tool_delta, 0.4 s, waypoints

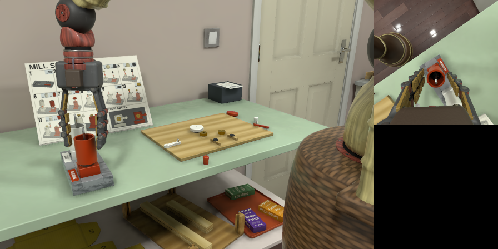R -246 274 692, -3 100 -9, -100 -3 2, 65. Camera 1253, -1 33 94, 100 2 0

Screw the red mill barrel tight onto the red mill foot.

R501500497506491445500
